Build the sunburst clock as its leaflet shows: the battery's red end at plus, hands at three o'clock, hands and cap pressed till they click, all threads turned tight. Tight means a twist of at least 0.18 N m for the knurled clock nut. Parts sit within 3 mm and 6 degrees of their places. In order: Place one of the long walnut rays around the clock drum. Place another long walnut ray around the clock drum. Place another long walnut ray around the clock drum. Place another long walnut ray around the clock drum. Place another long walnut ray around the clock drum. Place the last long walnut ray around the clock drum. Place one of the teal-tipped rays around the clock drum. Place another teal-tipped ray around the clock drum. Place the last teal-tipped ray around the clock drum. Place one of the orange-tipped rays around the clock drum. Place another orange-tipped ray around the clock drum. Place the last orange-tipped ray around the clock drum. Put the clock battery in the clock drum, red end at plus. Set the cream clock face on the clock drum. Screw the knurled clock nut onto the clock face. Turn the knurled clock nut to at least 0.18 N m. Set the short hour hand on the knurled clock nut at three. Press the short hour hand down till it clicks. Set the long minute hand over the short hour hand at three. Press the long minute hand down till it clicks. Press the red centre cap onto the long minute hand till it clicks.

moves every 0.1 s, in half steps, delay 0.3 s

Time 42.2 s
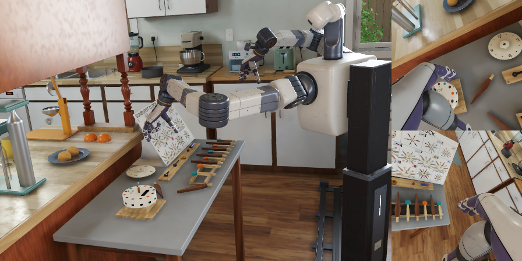C518 R556602751500600500439500579096t515488623i521606624m504606625r487607622l472604602e641564777 L454640666520598507598479502096t515512623i524395624m506394625r490460566l479461560e506595590

L482552527491480521500e483522549
L489534521495488516500e488516537
L495520512497494510500e493510522
Le497502510
hold
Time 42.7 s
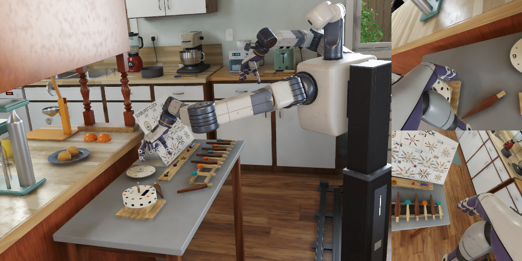C518 R556602751500600500439500579096t515488623i521606624m504606625r487607622l472604602e641564777 L446661675502600501595498530096t515512623i524395624m506394625r490460566l479461560e500602605

hold
L500500500
Lt500499500i500501500m500501500
L500514500t500488501i500515501m500512500
L500536500t500489501
L500568500t500486501i500513500m500512500
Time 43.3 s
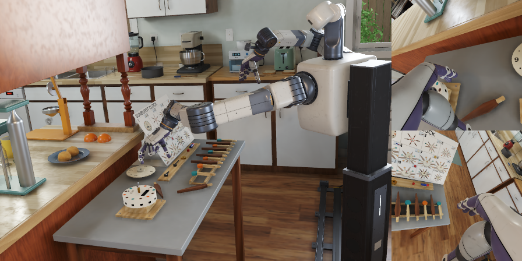C518 R556602751500600500439500579096t515488623i521606624m504606625r487607622l472604602e641564777 L446662675500600500595500531096t515512623i524395624m506394625r490460566l479461560e499602606

L500596500t500488500i500511500m500512500
L500598500t500487500i500512500m500512500
L500578500t500487500i500512500m500512500
L500544500t500488500i500512500m500512500
L500518498t500490500i500505500m500512500
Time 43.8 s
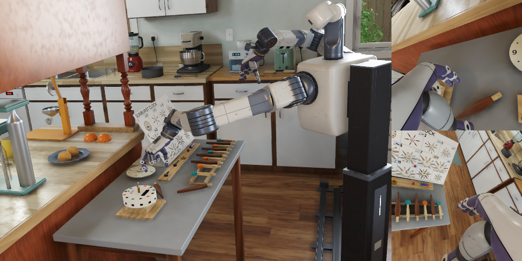C518 R556602751500600500439500579096t515488623i521606624m504606625r487607622l472604602e641564777 L446678675500600500595500531066t515494624i524414625m506411625r490460566l479461560e499608609

L500502500t500492500i500505500m500505500
Lt500498500i500503500m500505500
Lt500497500
L500500500t501492498i499505499m500506498r500500499l500500499
Lt500499500i500501500m500501500r500501500l499500500
